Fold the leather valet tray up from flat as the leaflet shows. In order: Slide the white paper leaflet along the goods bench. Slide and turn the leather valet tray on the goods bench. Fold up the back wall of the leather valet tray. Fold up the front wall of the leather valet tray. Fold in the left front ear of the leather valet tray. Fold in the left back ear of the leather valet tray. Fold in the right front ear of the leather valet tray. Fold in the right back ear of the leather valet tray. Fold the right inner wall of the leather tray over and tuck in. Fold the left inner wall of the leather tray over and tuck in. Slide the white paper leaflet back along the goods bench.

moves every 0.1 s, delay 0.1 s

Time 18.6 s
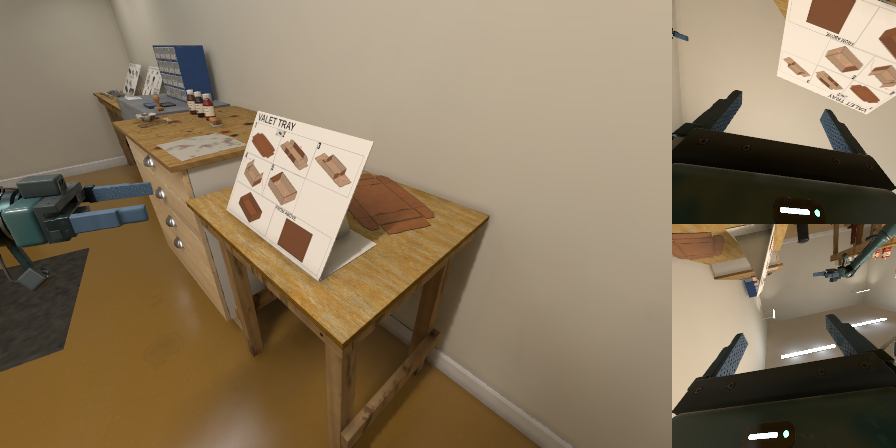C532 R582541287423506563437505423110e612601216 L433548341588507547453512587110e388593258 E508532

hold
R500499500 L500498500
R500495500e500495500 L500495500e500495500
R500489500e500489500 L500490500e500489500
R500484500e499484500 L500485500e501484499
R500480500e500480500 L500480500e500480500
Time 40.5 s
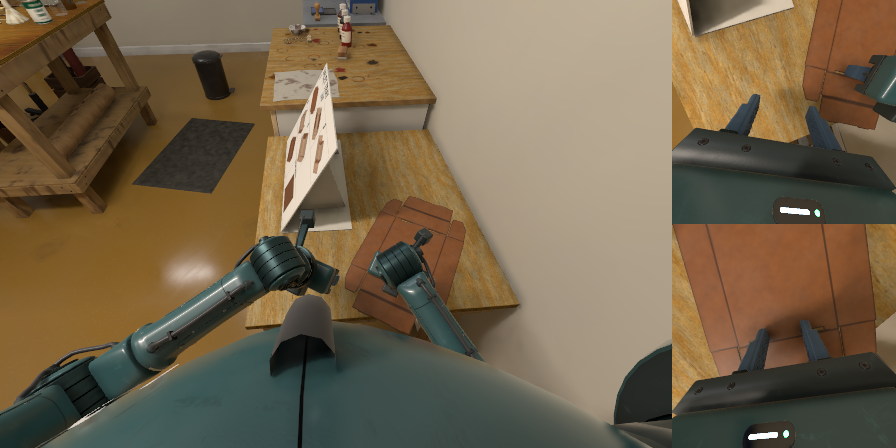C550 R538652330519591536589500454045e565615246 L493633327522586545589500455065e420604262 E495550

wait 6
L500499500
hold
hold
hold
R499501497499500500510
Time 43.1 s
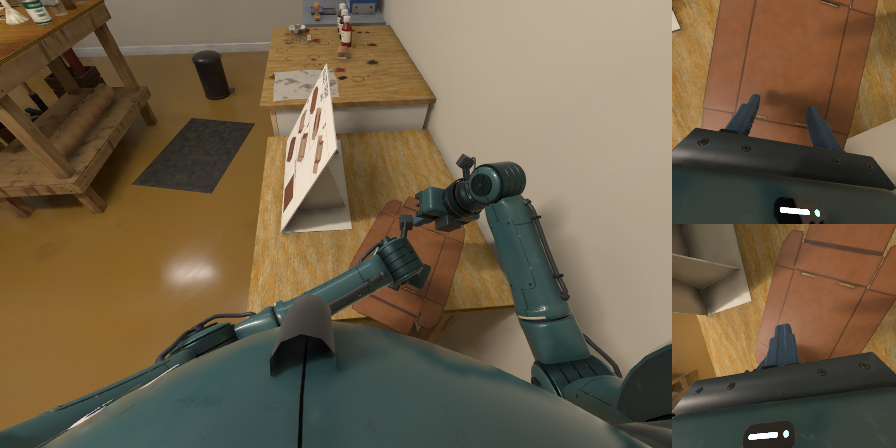C550 R546624351466587537594533507000e581607265 L539644334523587544589500454065e461600272 E495550

L500508496500501500500
L500515493
L499516494
L500513498
L499509500
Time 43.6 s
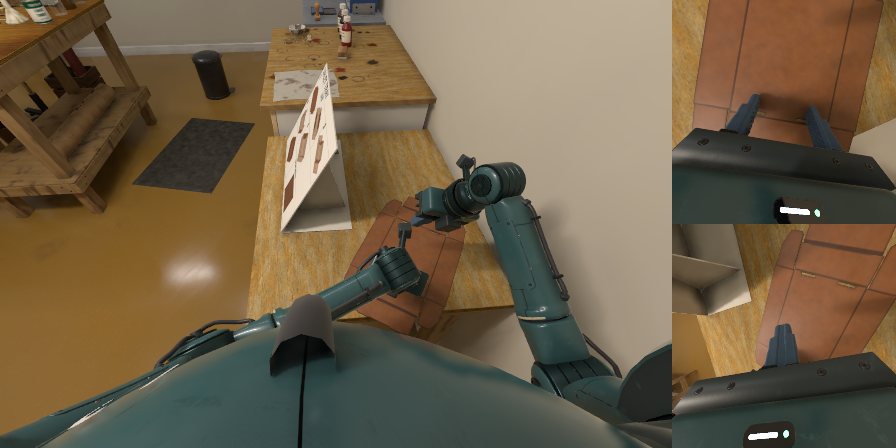C550 R546624351467587537594533507000e581607265 L539649332523587544589500454064e461602270 E495550

hold
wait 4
R501501501
R501501502
hold
R500501501
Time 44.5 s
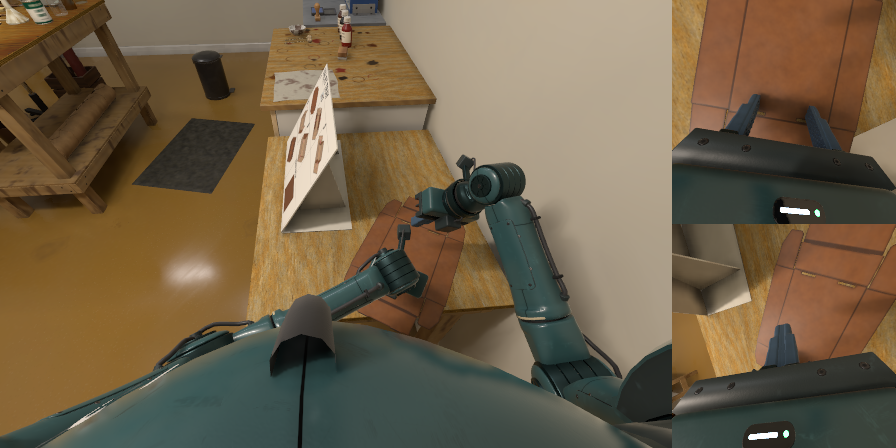C550 R546624351467587537594533507000e581607265 L539649333524586545588499453064e461602271 E495550

hold
hold
L497508496
L495507492499499501477e494503498
L493507490498502502500
L492507491498505502500
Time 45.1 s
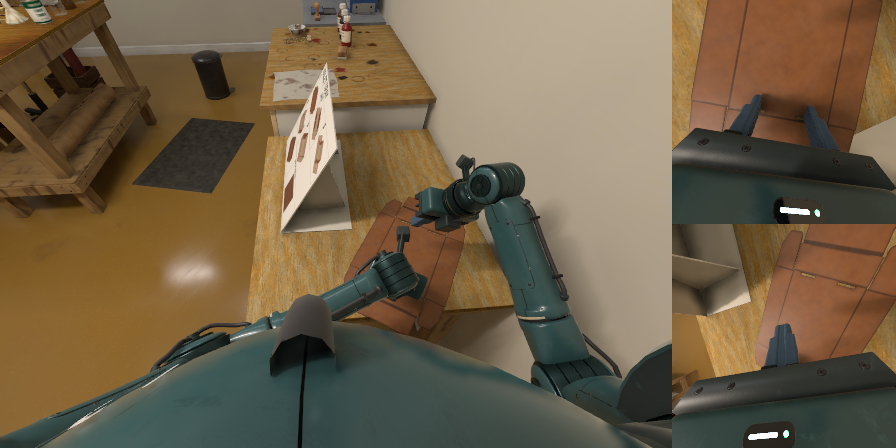C550 R546624351467587537594533507000e581607265 L538649331524586545589499454054e459602270 E495550

L492506492497508502500
L491506490496511503500
L489506489496512503500
L488506489496513503494
L487506489496515503500
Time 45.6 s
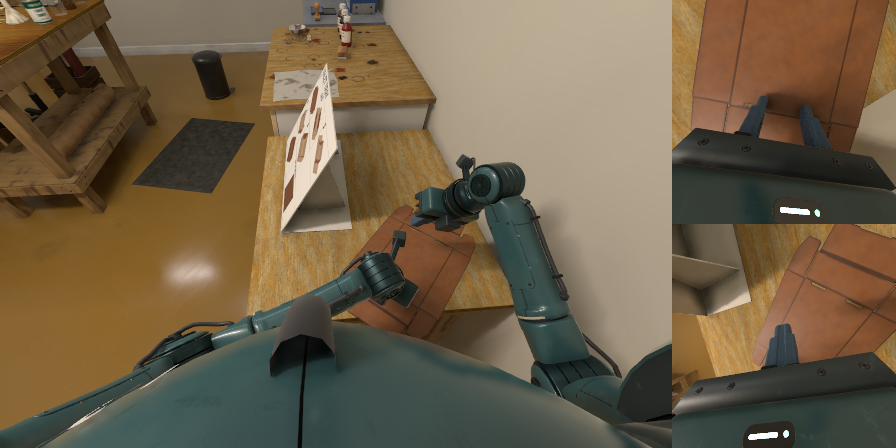C550 R546624351467587537594533507000e581607265 L535649327530588537579499439045e453603271 E495550

L485506489496517504500
L481506490496517504500
L477506491497518503500
L471506494498518503500
L465506497498518503500
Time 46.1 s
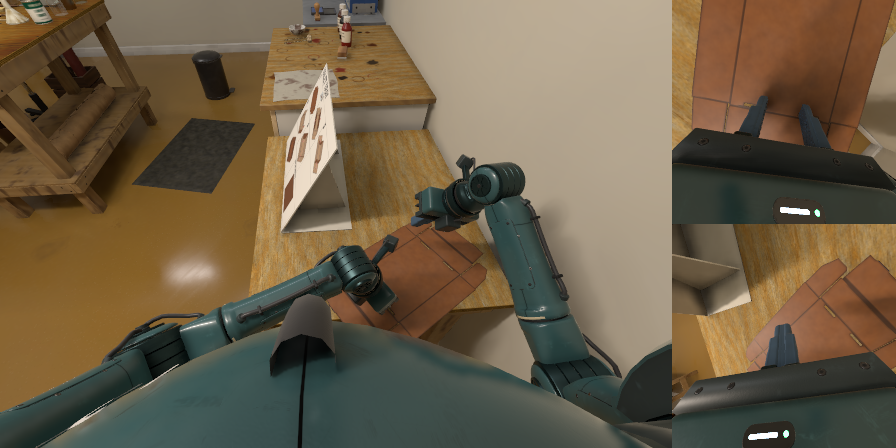C550 R546624351467587537594533507000e581607265 L526650322536590524556500417045e442602273 E495550

L459506500498516502500
L455506503499515501500
L455506505499513501500
L455506506499512501500
L458506505499512502500
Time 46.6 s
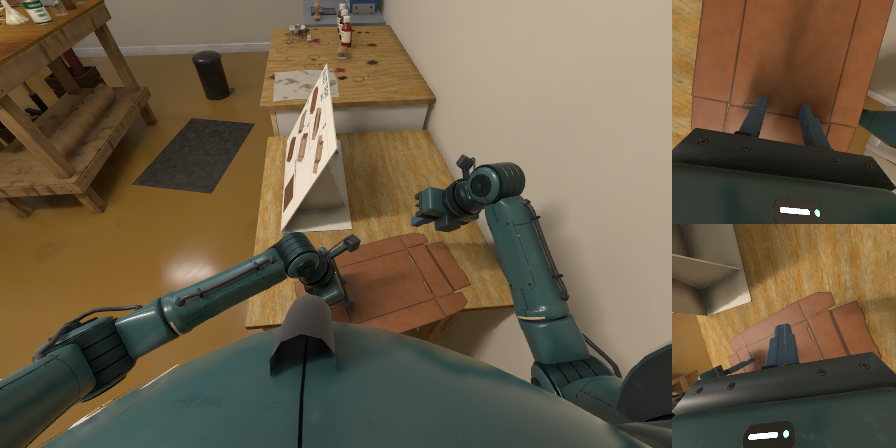C550 R546624351467587537594533507000e580607265 L506649323542590513529500404045e422598274 E495550

L459506505499510502500
L464506505499509501500
L469506504499508501500e483489501
L474505503499507501500
L479505502499505502500
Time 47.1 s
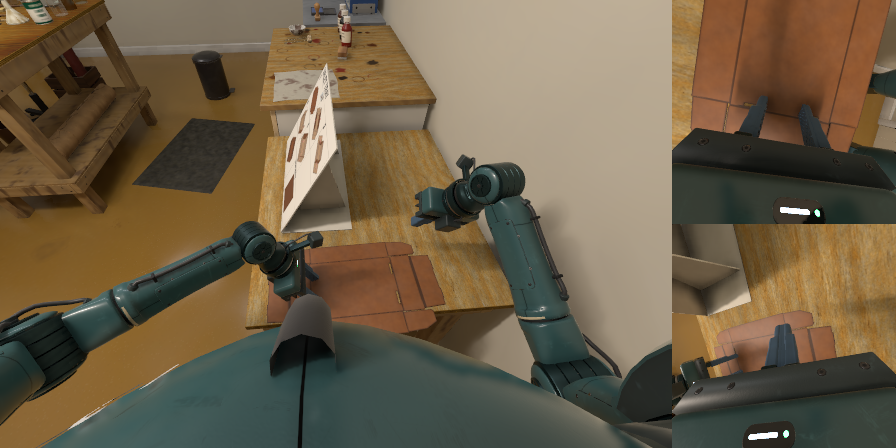C550 R546624351467587537594533507000e580608265 L489650326545589506511501401045e409593273 E495550

L486505502499503502500
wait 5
R499500501
hold
hold
hold
R483511504496498501500 L494502503501501502510
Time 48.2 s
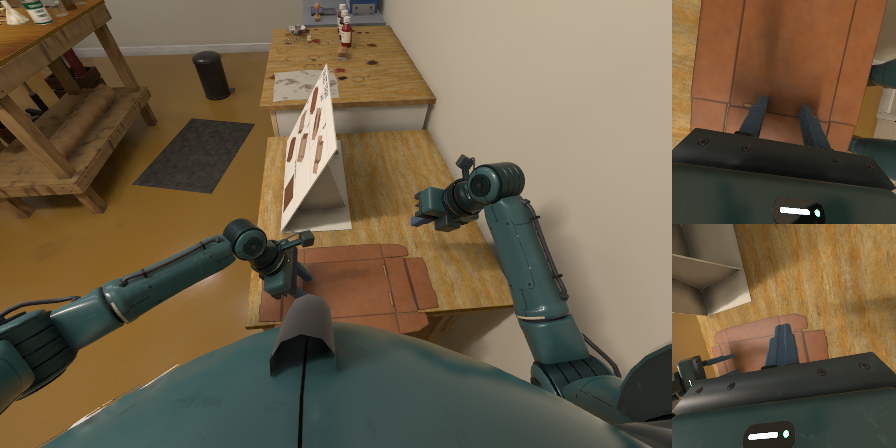C550 R546624351467587537594533507000e580607265 L486649326545589503508499400045e407591273 E495550

R468521508491496502500 L494497503500499502504
R462525509490496503500 L498492503497492501500
R463524508490496503500 L505490501493484499460
R464523507491496503500 L509490500491481497460
R465523507491496503500 L510493501491480497460
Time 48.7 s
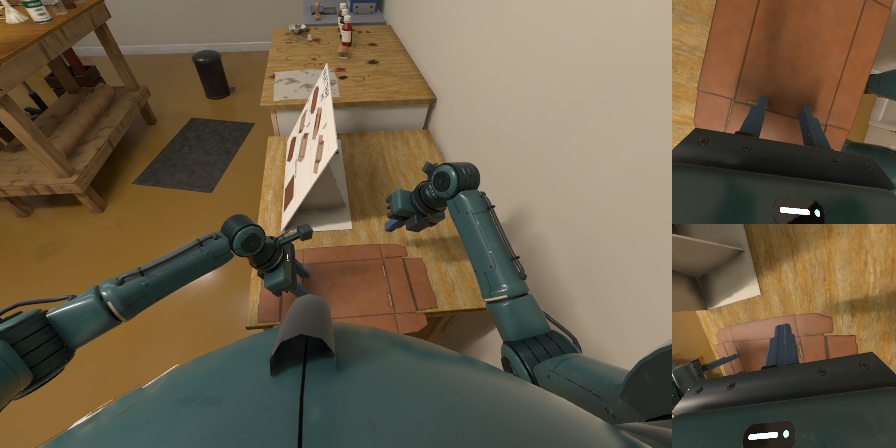C550 R530634355461590522592538508000e571606273 L486647326545589504521494402040e407591273 E495550

R464524507490496503500 L512496501491480497500
R464523508490496503500 L513498500490480497500
R464521509491495503500 L513500500490479497500
R466519508492496503500 L513500501490479497500
R479511504495498502500 L513500501490480496500
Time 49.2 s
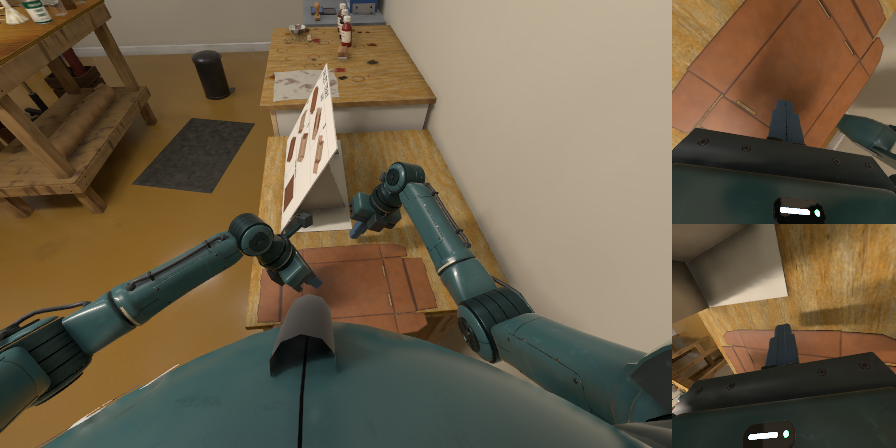C550 R510647359455589501589545508000e557599286 L493644327549587506555474421000e411594271 E495550

R494504501 L513499501490480496500
L514500500490480496500
L514500501489481496500
R500500500 L513500501489481496500
L512500501489481496500
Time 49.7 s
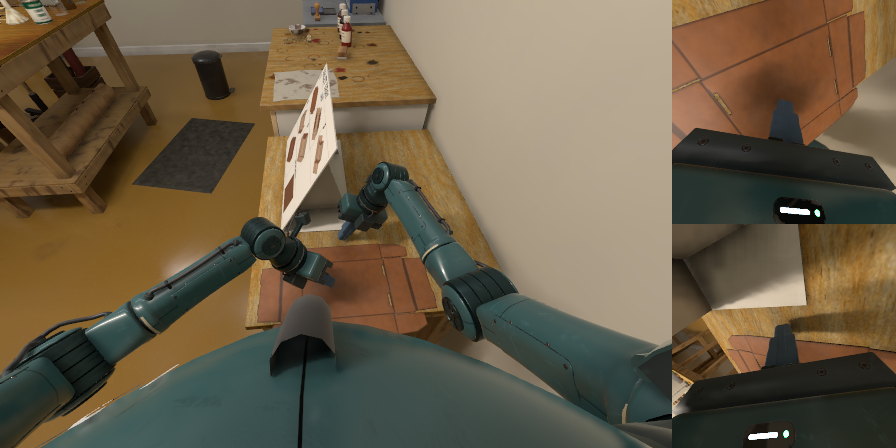C550 R504650360453588496588547508000e552595290 L500644327553584508577456454000e417599269 E495550

L512501500489481496500
L512504500489481496500
L511506501489480496500
R500501500 L510508500489482496500
R500506500 L506512500493489498500
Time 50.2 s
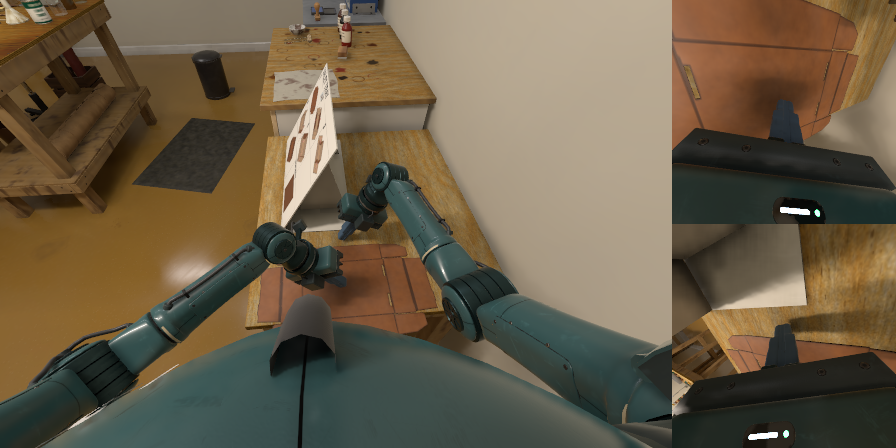C550 R504650360453588496588547508000e552596290 L506646327557582510582443496000e424603266 E495550

R500511498 L502516500
R501508492 L500511500
R501506485
R501507487
hold
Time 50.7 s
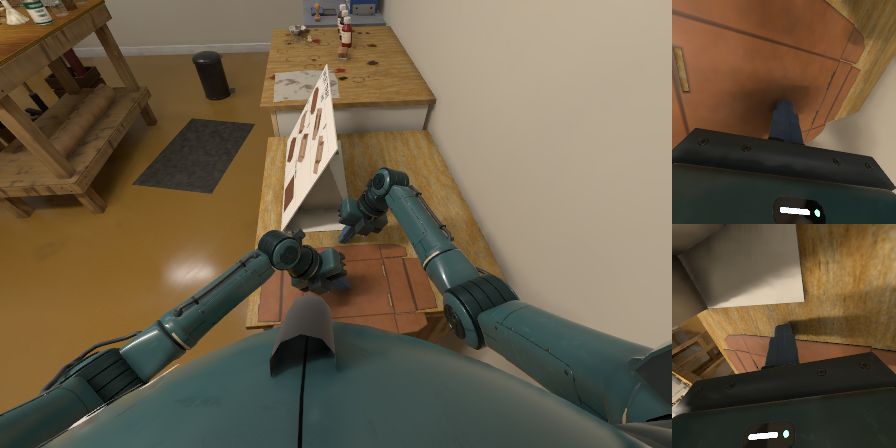C550 R505652358453588498588547508000e553598288 L508650328558581511580441507000e426605265 E495550

hold
R498504493 L500510500
R497502491 L500512500
R496500493
R496498493497499500500
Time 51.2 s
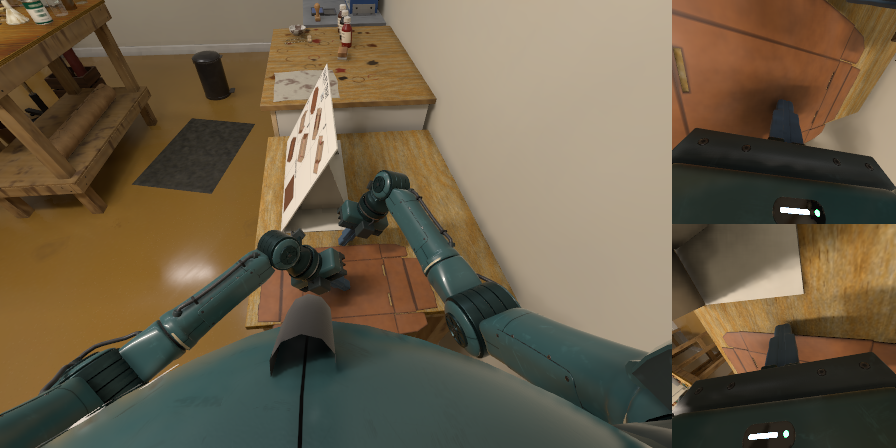C550 R505651357453589499588546508000e554599286 L508650328559580511580441507000e426605265 E495550

R496497493
R496496492
R496495492
R496495492
R498494495
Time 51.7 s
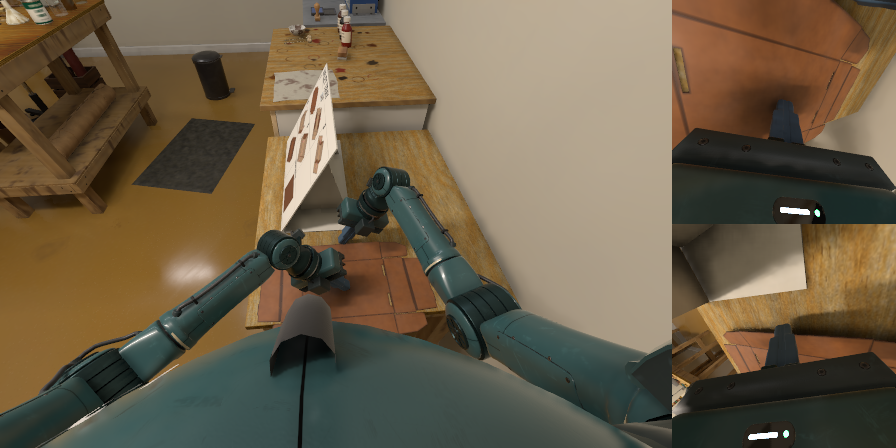C550 R504649355454589497588546508000e554600286 L508650328559580511580441507000e426605265 E495550

R501494499
R501499508
R500505516
R499511513 L500512500500500501500
R500516504
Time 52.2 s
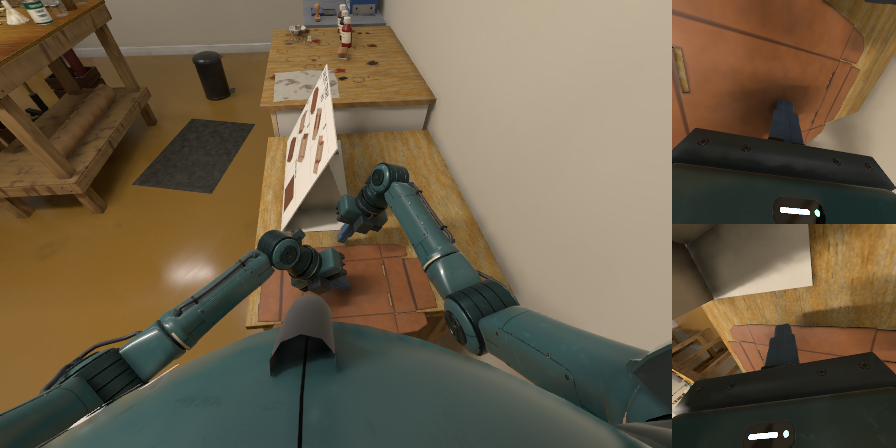C550 R504647357454588496588547508000e553598288 L508650328559580511580441507000e426605265 E495550

R501512496
R501504492
R501497493
R501495493
R501494491
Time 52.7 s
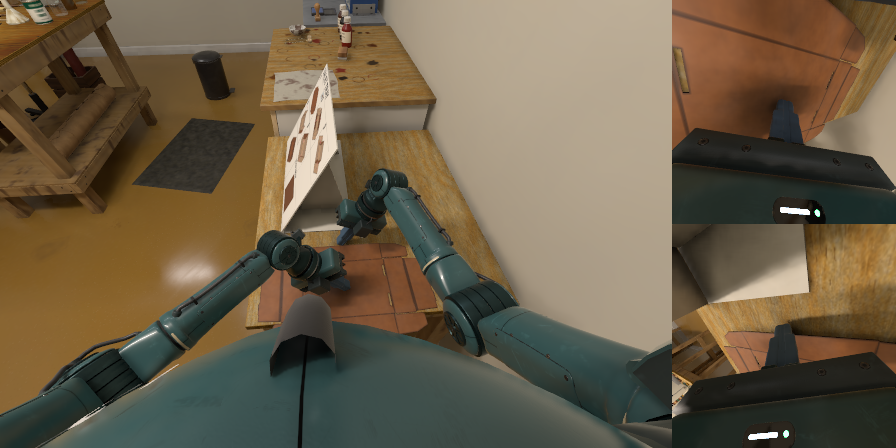C550 R504650356453588498588547508000e553599287 L508649328559580511580440507000e426605265 E495550

R501493488
R501491490
R502492487
R503494477
R503498469
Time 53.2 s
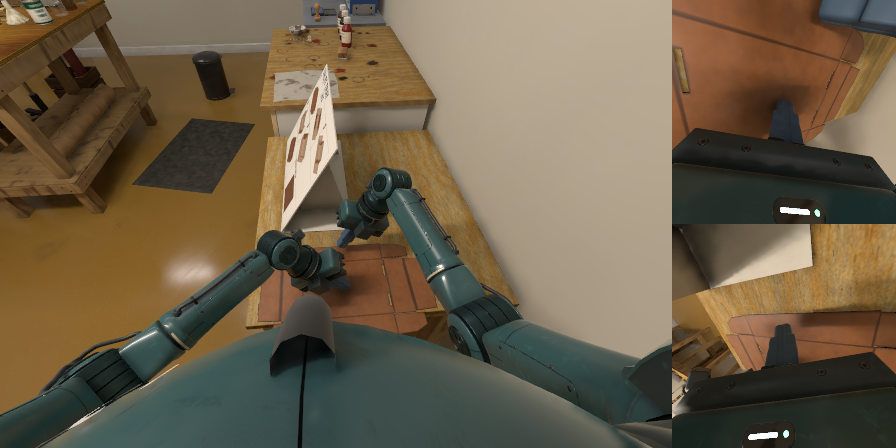C550 R504645351454588496588547508000e555602282 L508649328559580511580440507000e426605265 E495550

R502505470
R502510477
R502512487
R501512495
R500508499
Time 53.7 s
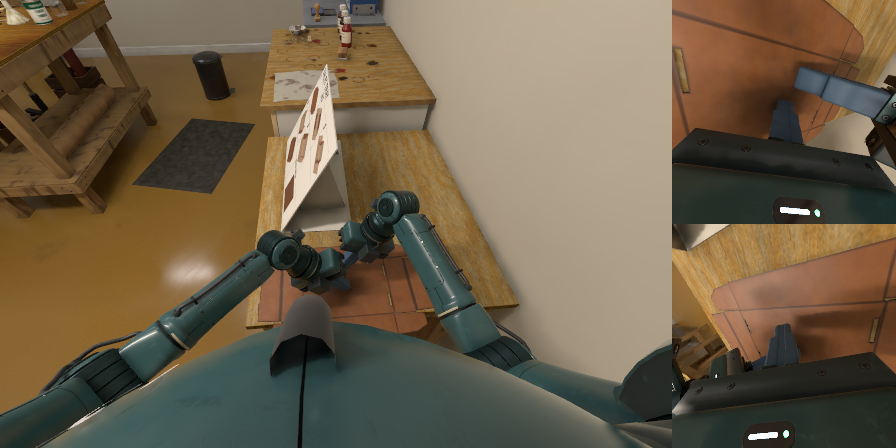C550 R505648337454588496588547508000e559609270 L508649328559580511580440507000e426605265 E495550

hold
hold
hold
R499491513
R498482527
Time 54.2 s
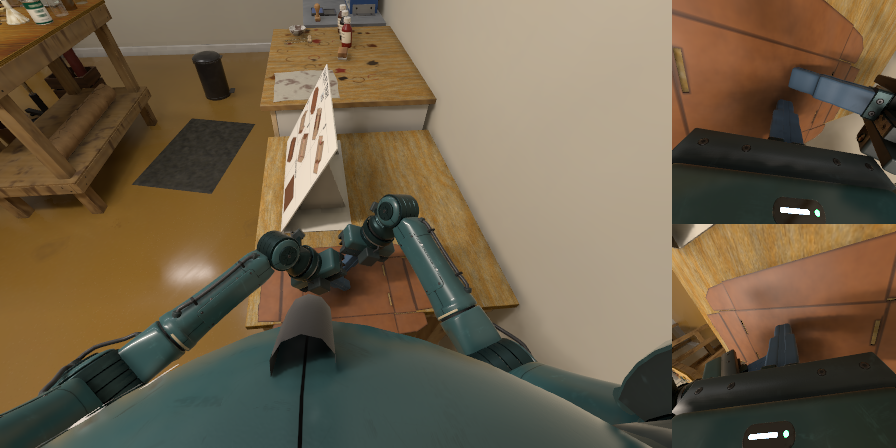C550 R505649337454588495588547507000e559609270 L508649328559580511580440507000e426605265 E495550

R498486538
R498498541
R498511539
R498521532
R500521518
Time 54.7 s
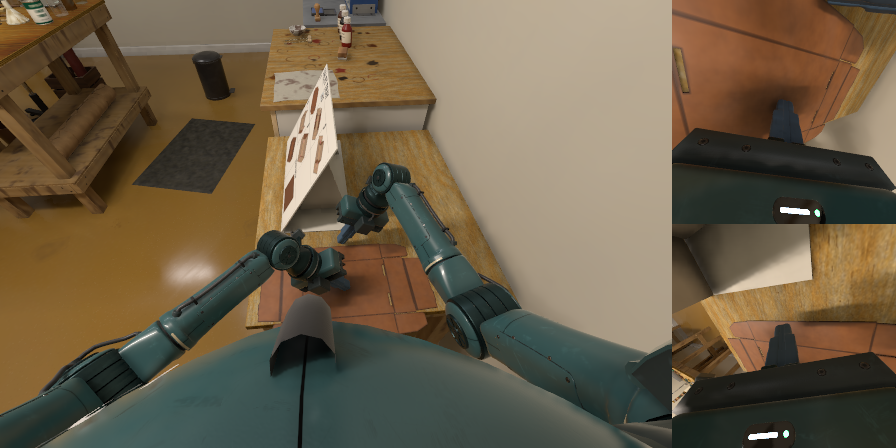C550 R504647356453588495588547508000e554599286 L508649328559580511580440507000e426605265 E495550

R500515504
R501508493
R501504487
R501505489
hold
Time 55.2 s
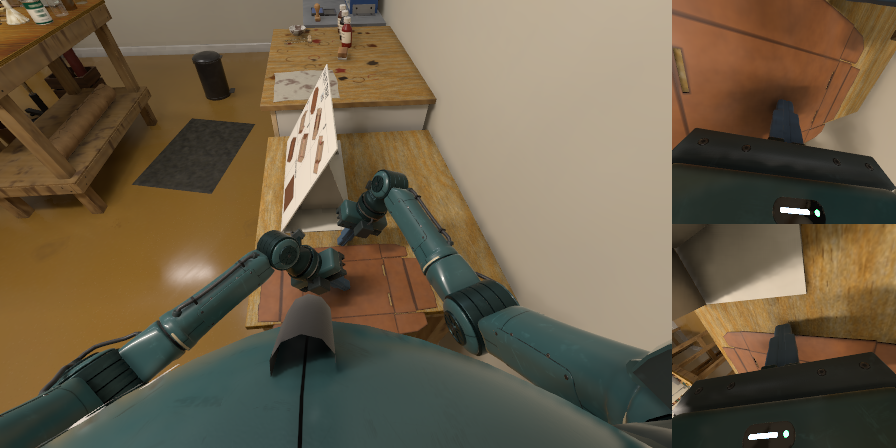C550 R504652357453588498588547508000e553599287 L508649328559580511580440507000e426605265 E495550

hold
R500504493
R500503493
R500502493
R500501493
R500500493
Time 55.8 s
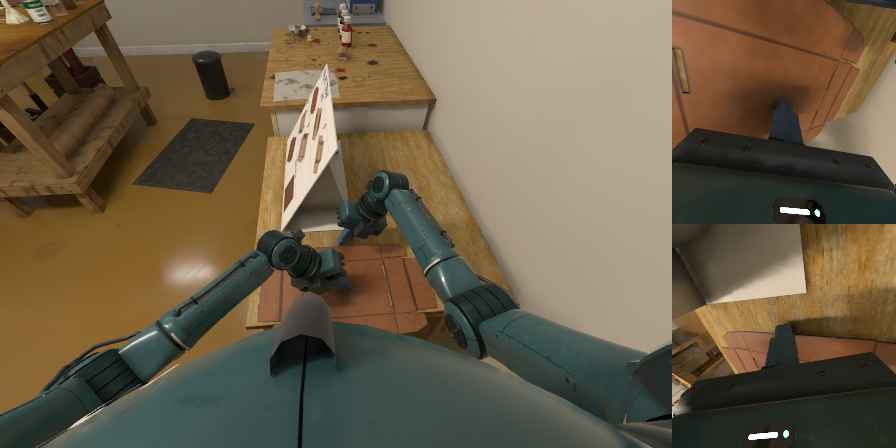C550 R504651357453588499588547508000e554599286 L508649328559580511580440507000e426605265 E495550

R500499492
R500499492
R500499493
R500497492
R501496492
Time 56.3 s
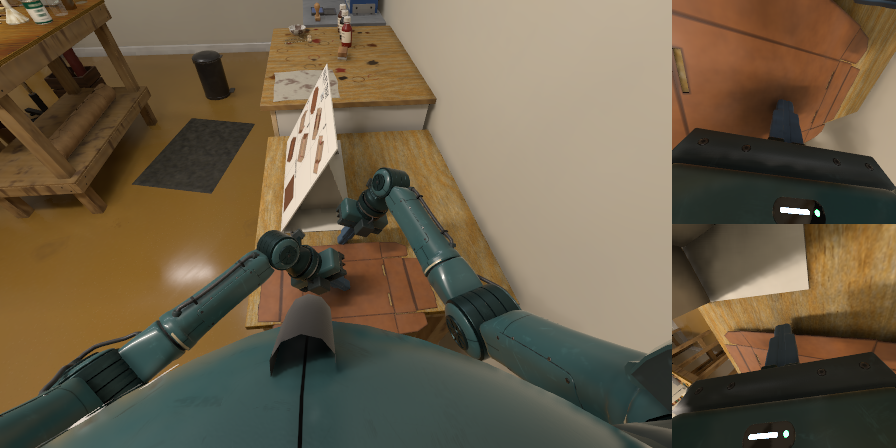C550 R504649356453588499588547508000e554600286 L508649328559580511580440507000e426605265 E495550

R501493497
R501495499
R500500509
R499504518
R499504514
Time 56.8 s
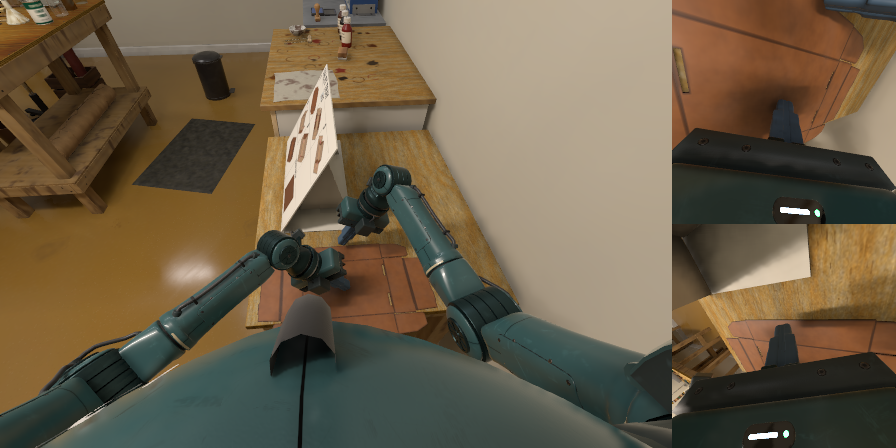C550 R504647355454588496588547508000e554599286 L508649328559580511580440507000e426605265 E495550

hold
R500501501
hold
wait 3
R501502502
hold
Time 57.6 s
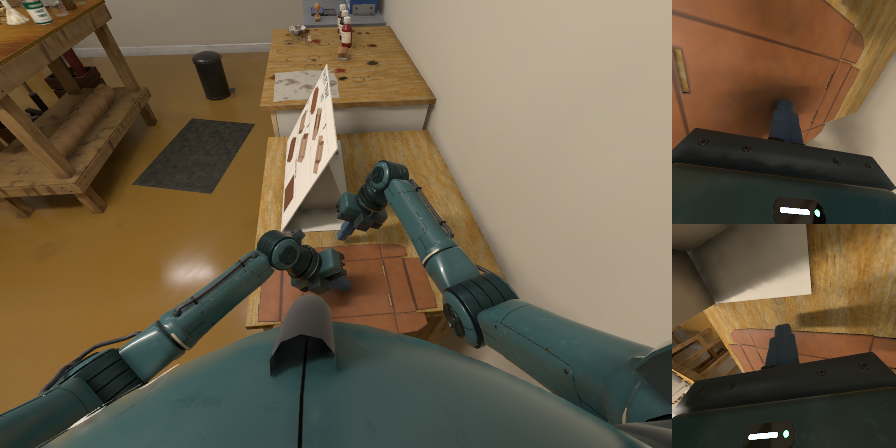C550 R504647358454588496588547508000e553597289 L508649328559580511580440507000e426605265 E495550

hold
hold
R514484495501500500500
R526470487502501500500
R523478471502502500500
R514492457502501501500
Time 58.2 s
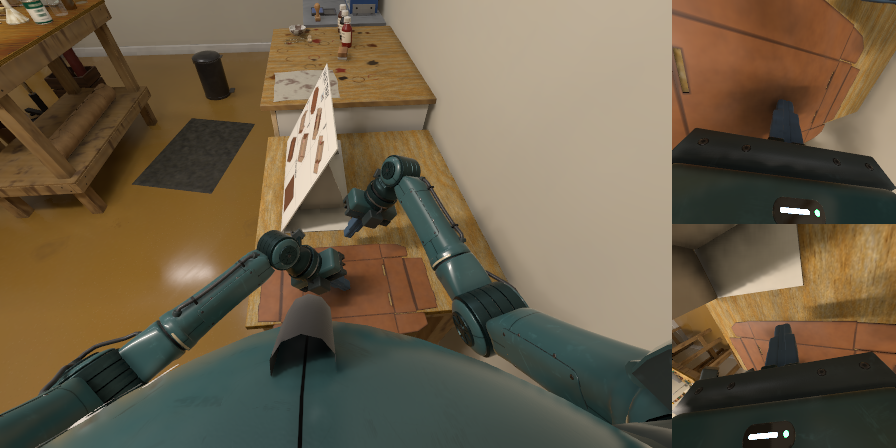C550 R510640356453589498588546508000e558600286 L508650328559580511580440507000e426605265 E495550

R507502449502501501500
R504506447502501500500
R503508447501501500500
R502508447501501501500
R502507447502501501500
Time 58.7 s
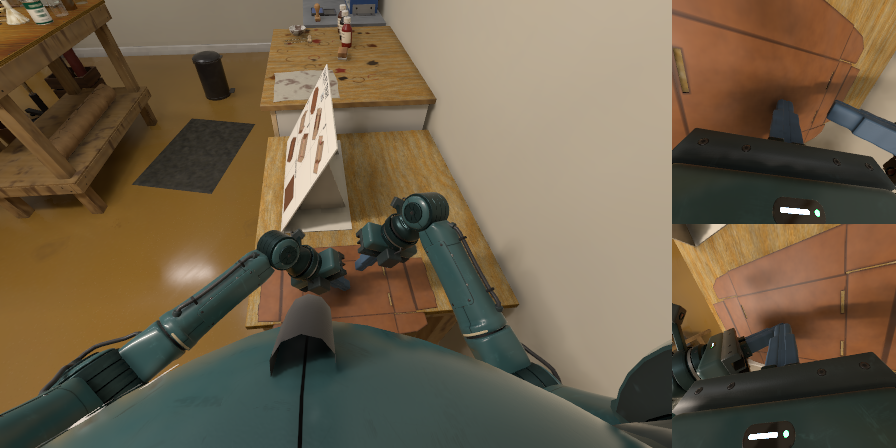C550 R514640329453588504588546508000e566612260 L508649328559580511580440507000e426605265 E495550

R502507448502501500500
R500510449502501500500
R497514451502501501500
R490522457502501501500
R484528466
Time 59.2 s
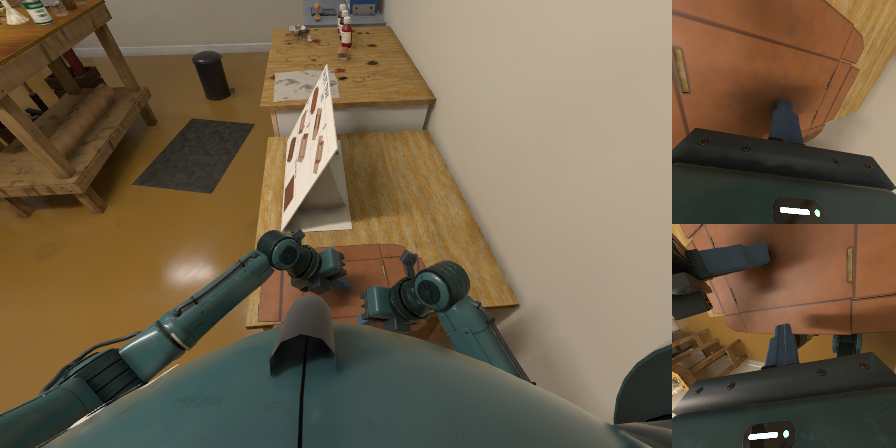C550 R514645300453588510588547508000e573613229 L508649328559580511580440507000e426605265 E495550

R488519481
R496507495500500500500
hold
hold
hold
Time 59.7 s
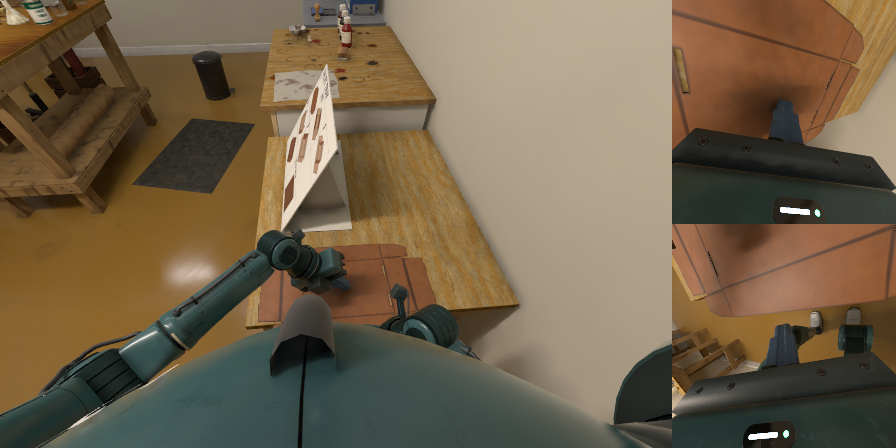C550 R510652290453587511588547508000e573611219 L508650328559580511580440507000e426605265 E495550

hold
R501500501
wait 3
R500508504502501500500
R500514508503502501500
R499510511
R499502512
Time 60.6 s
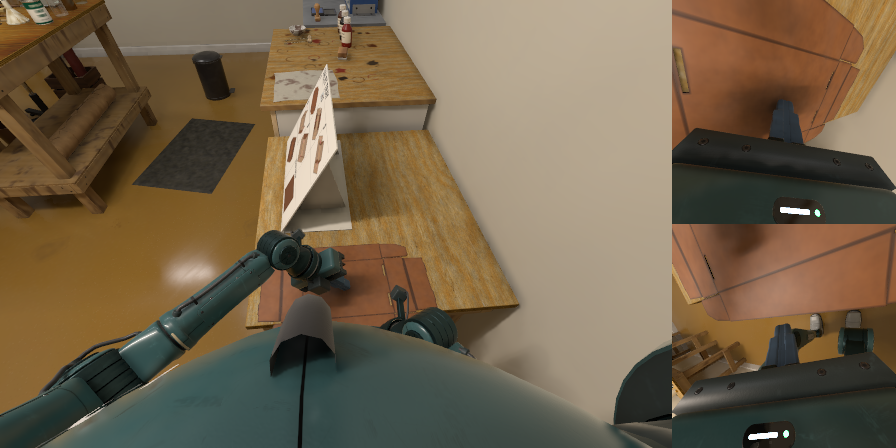C550 R510655292453587514588547508000e573611219 L508649328559580511580440507000e426605265 E495550

R500495510
R500490506
R500487506499499500500
R500486507498499499500
R500485508497498499500
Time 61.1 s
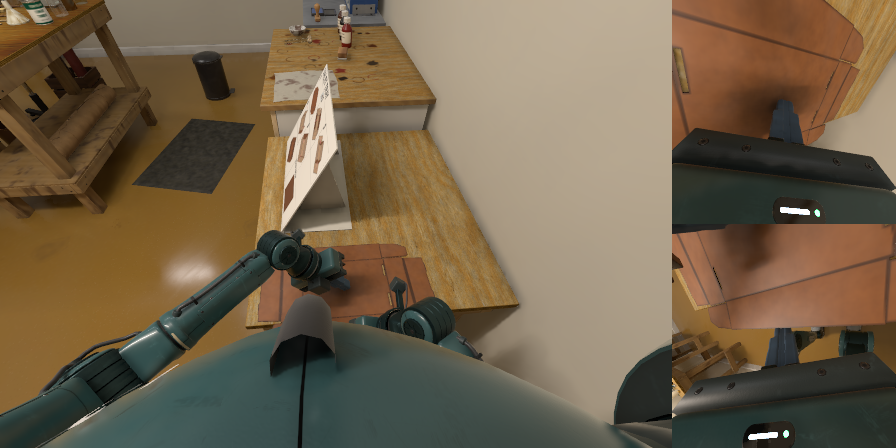C550 R509652295452587512588547508000e572613223 L508649328559580511580440507000e426605265 E495550

R500486510495498500500
R500488513494497500500
R500491517494497500500
R499495525494498499500
R498499531495498499500
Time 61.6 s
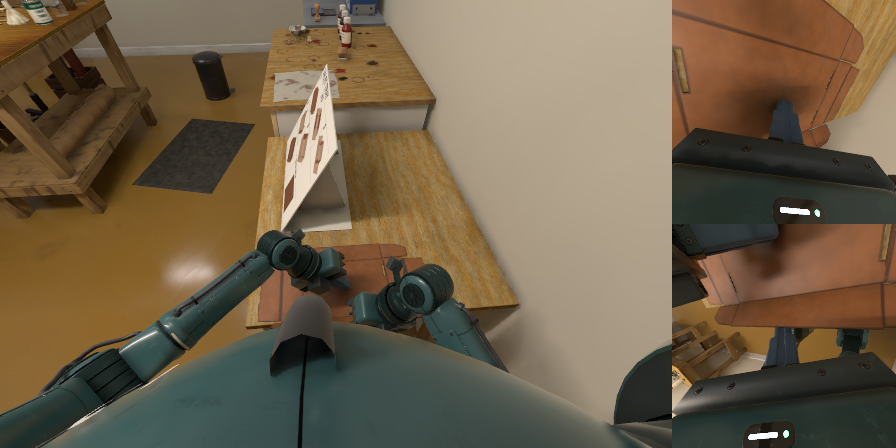C550 R509645300453588501588547508000e569615235 L508650328559580511580440507000e426605265 E495550

R498507531
R499511527
R500511519
R500509511
R501507508
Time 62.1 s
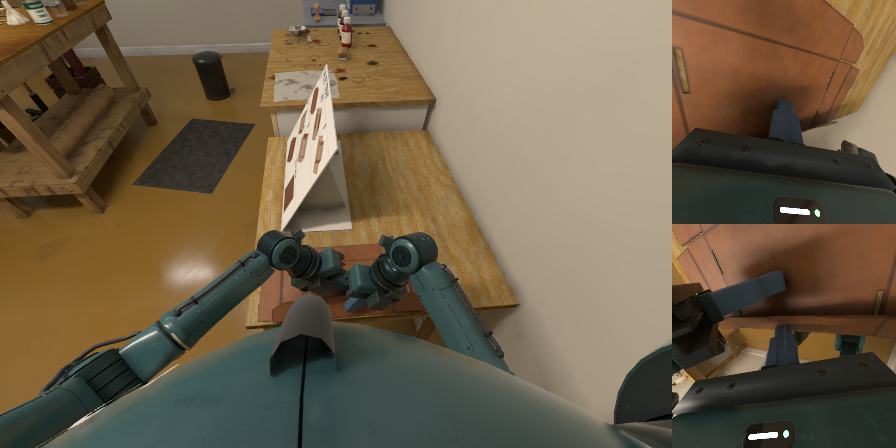C550 R508648312453588495588547508000e566615249 L508650328559580511580440507000e426605265 E495550

hold
hold
hold
hold
hold
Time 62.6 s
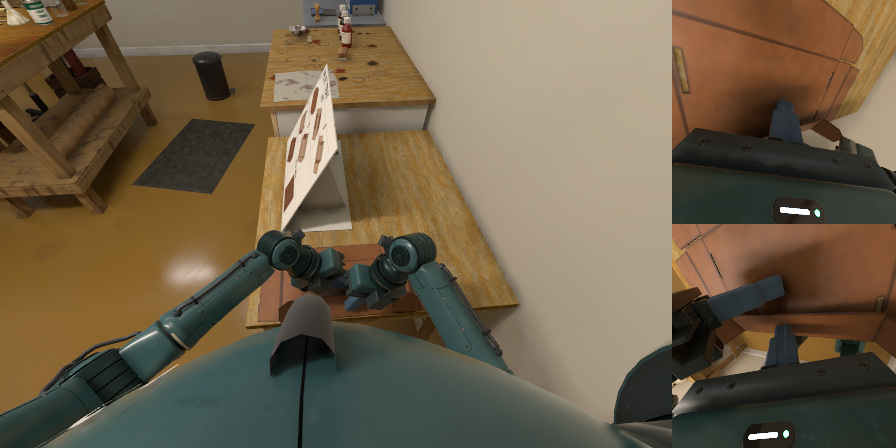C550 R508649312453588495588547508000e566615249 L508650328559580511580440507000e426605266 E495550

hold
R501502505
hold
hold
hold
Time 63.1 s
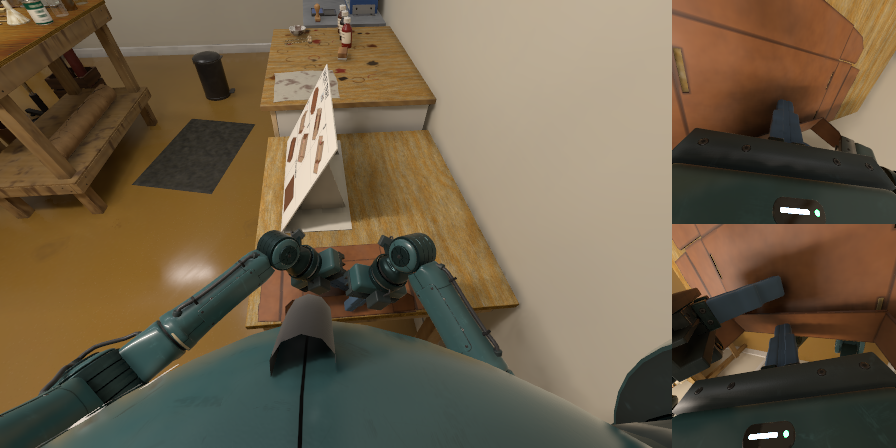C550 R508649313453588495588547507000e565615249 L508650328559580511580440507000e426605265 E495550

R512487511504494500500
R522474518508486500500e514496519
R519477524511476501500
R510486530514469502540
R503495535515467502500
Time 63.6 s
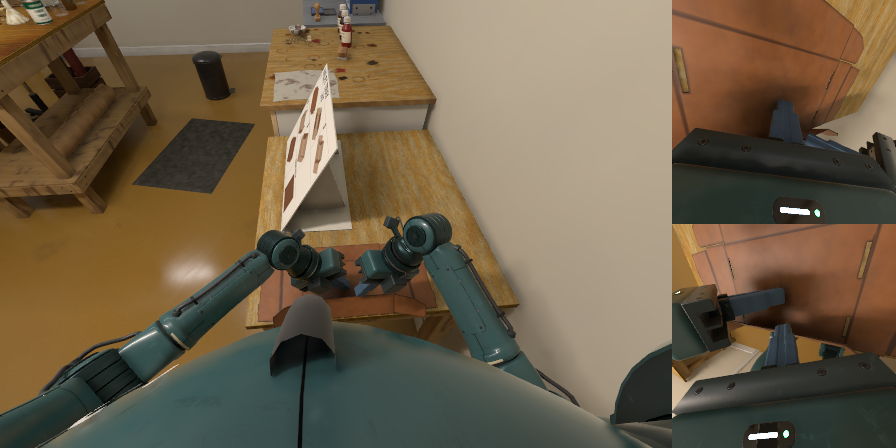C550 R514641319453588495583546531000e570613256 L508649328559580511580440507000e426605265 E495550

R498501537515466503500
R497503538516466503500
R496504538516466503500
R494507536516466504500
R491511534516466504500
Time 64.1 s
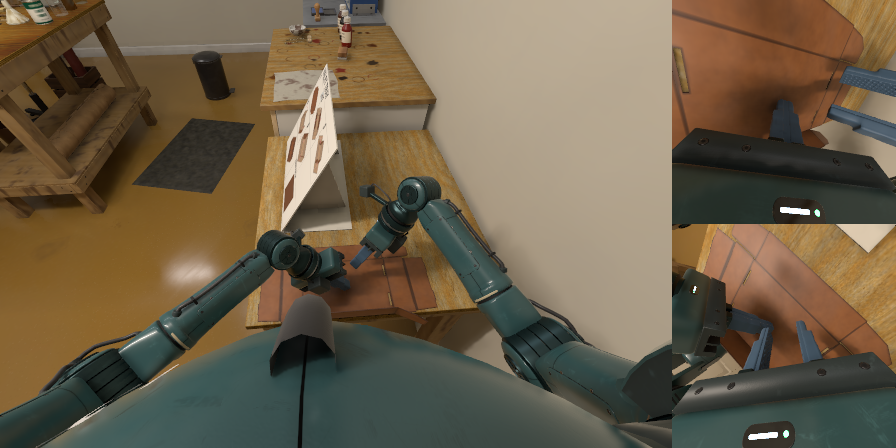C550 R514640339453588491542531585039e573604278 L508649328559580511580440507000e426605265 E495550

R485518530515468504500
R482523524513472504500
R488522513508484502500
R496518504503495501500
R500511500
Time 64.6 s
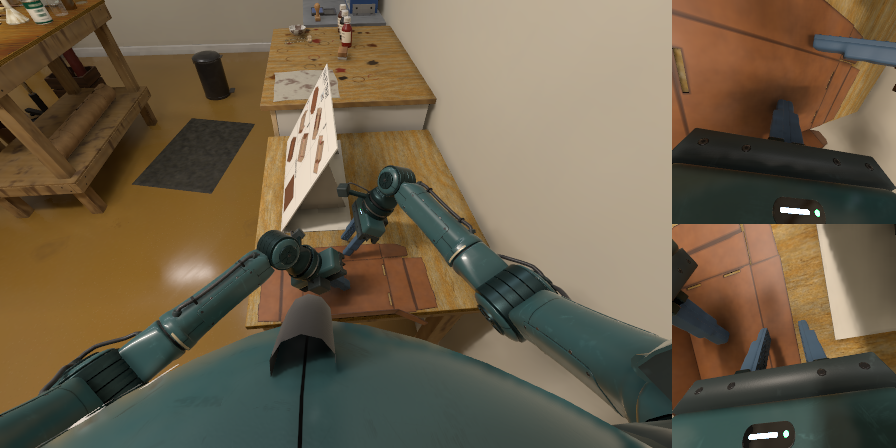C550 R507649352453587488491509599040e565595291 L508649328559580511580440507000e426605265 E495550

hold
hold
R501505491
R502505484
R502504485
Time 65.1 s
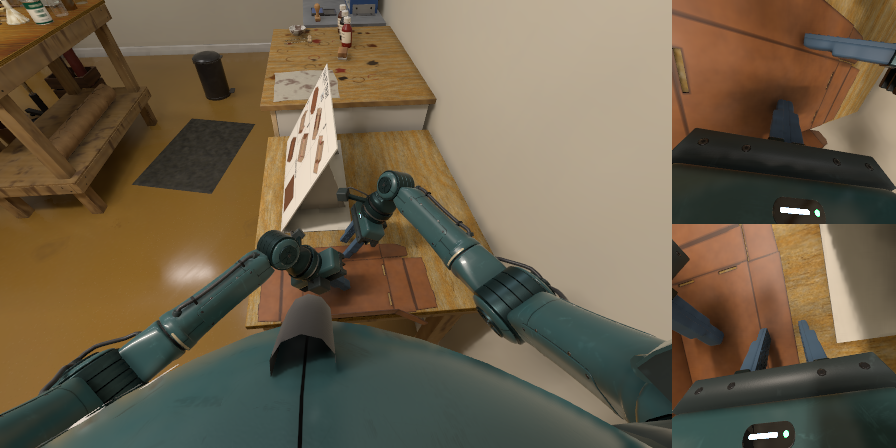C550 R507651352452587490491507599041e565596290 L508649328559580511580440507000e426605265 E495550

R501503491
R501501492
R501499492
R501498491
R501498491
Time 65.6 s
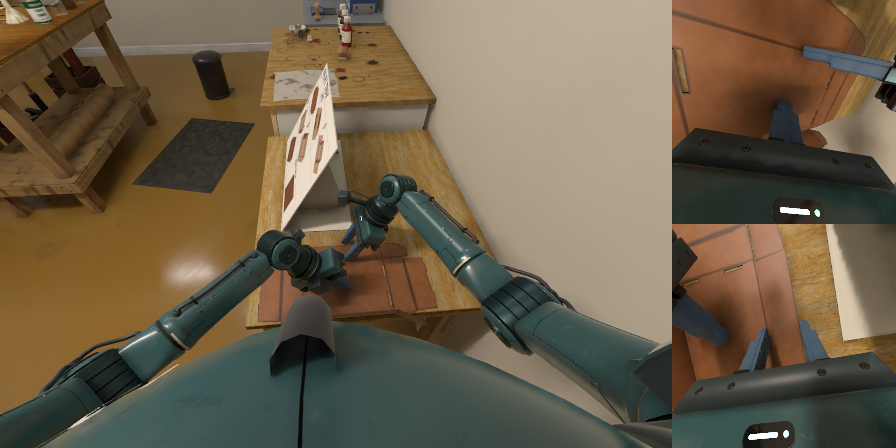C550 R507650350452587491491505599042e567598287 L508649328559580511580440507000e426605265 E495550

R501497493
R500493498
R500493497
R501494496
R501497498
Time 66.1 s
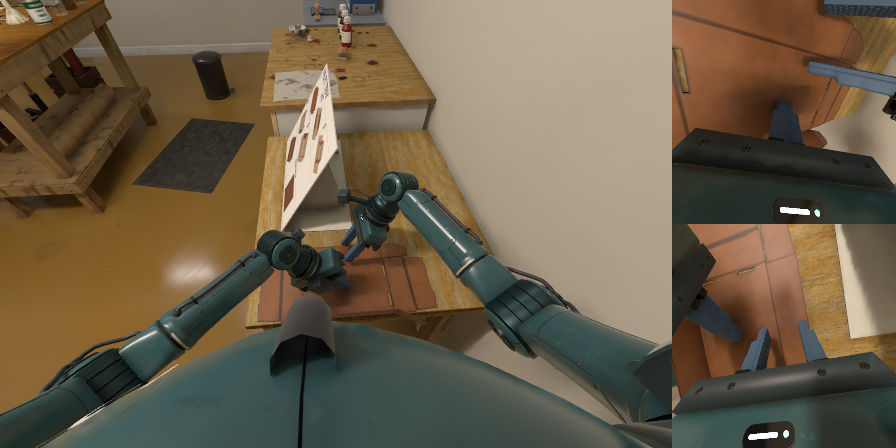C550 R507646347452587489491508599040e569598287 L508649328559580511580440507000e426605265 E495550

hold
hold
R499505512
R498510521
R498514516
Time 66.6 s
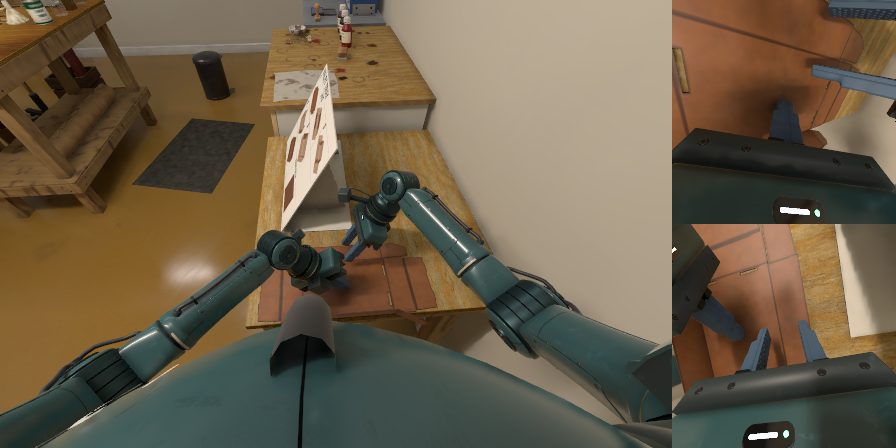C550 R507646348452587489491508599040e568598288 L508649328559580511580440507000e426605265 E495550

R500516506
R501510497
R501504491
R501504492
hold
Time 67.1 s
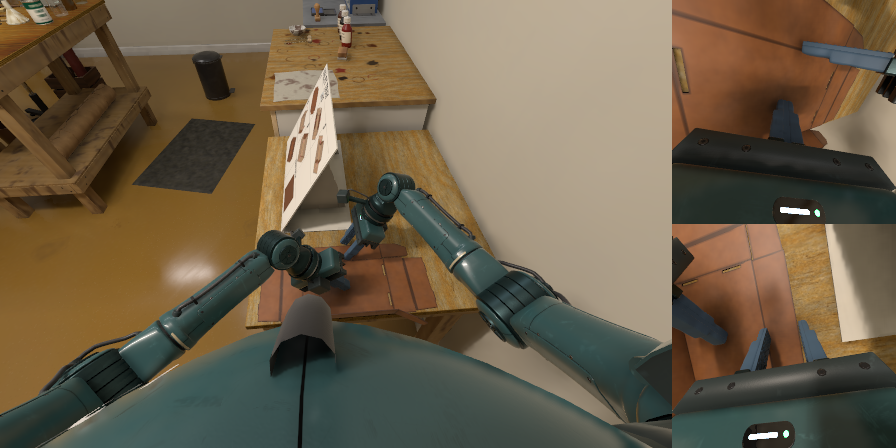C550 R507651350452587489491507599041e566597289 L508649328559580511580440507000e426605265 E495550

hold
R501503494
R501502493
R501502493
hold
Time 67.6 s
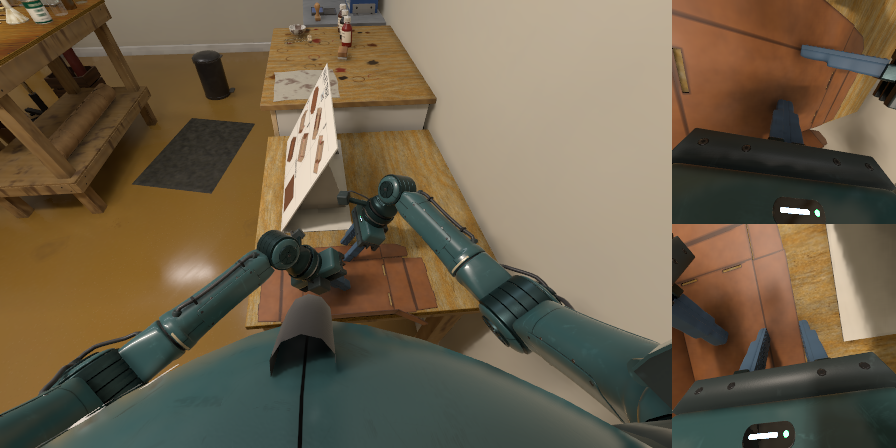C550 R507651350452587491491506599042e567598288 L508649328559580511580440507000e426605265 E495550

R501503493
hold
hold
R501501493
R501499493
R501500493
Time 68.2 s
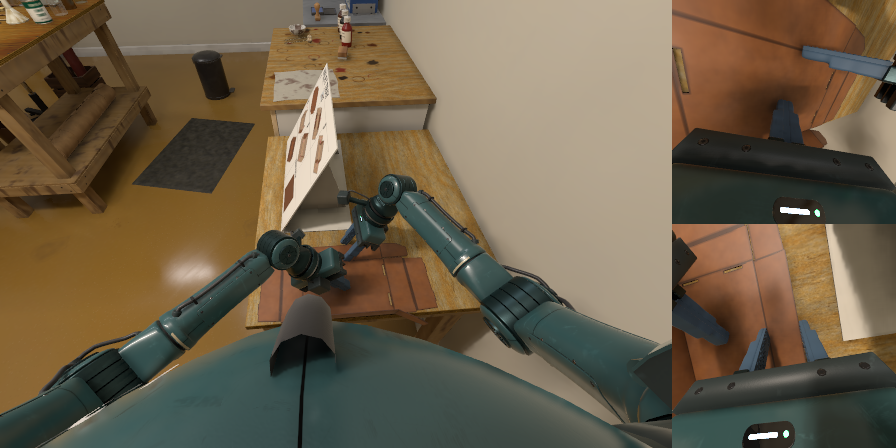C550 R507650350452587491491505599042e567598287 L508649328559580511580440507000e426605265 E495550

hold
hold
R501500493
R501498492
R501497492
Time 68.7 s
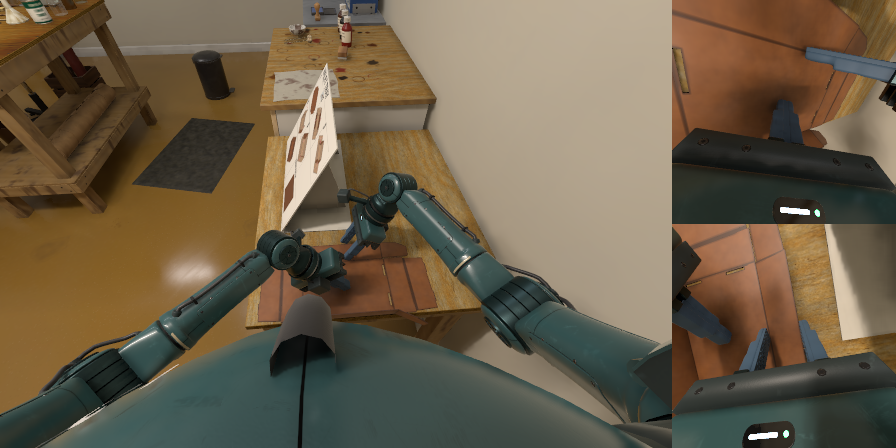C550 R507648350452587491491505599042e568598287 L508649328559580511580440507000e426605265 E495550

R501497491
R501496490
R501496490
hold
R501503493
